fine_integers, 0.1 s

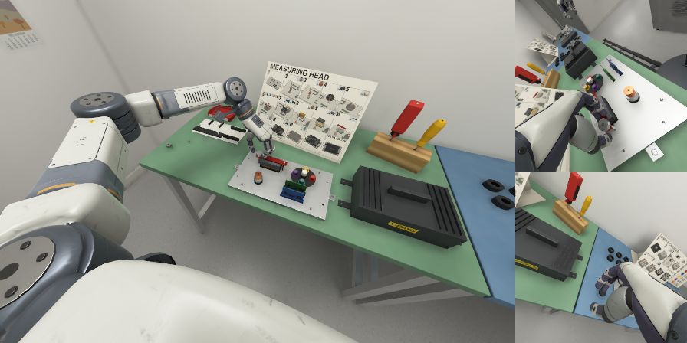R 395 -455 188, 0 0 -100, 98 -21 0, 28, tips 15 26 125, 24 68 125, 7 68 125, -10 40 66, -21 40 60. L 560 210 70, 0 1 -100, 9 100 1, 33, tips 14 -22 124, 24 -70 125, 7 -71 125, -10 -40 61, -22 -40 55. Base. Head 23 49. Camera 122 31 506, 60 26 -76, 39 -92 0
39507,-45532,18797,-24365,-19774,-33,2751,1546,2575,12484,2378,6825,12522,662,6827,12529,-955,4032,6616,-2113,3953,5950,55977,21033,7001,-1386,-31380,-145,3274,1440,-2246,12430,2390,-6988,12510,663,-7052,12549,-1017,-4034,6071,-2163,-3972,5529,0,0,0,4007,8563

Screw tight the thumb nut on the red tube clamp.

39484,-45592,18740,-24369,-19771,-24,2758,1507,2554,12482,2376,6830,12520,660,6833,12526,-957,4037,6618,-2095,3952,5961,56018,20927,7100,5307,-30977,-18,3313,1441,-2274,12455,2396,-6981,12502,662,-7066,12546,-1017,-3934,6371,-2163,-3972,5729,-4,-7,-1,3977,8562
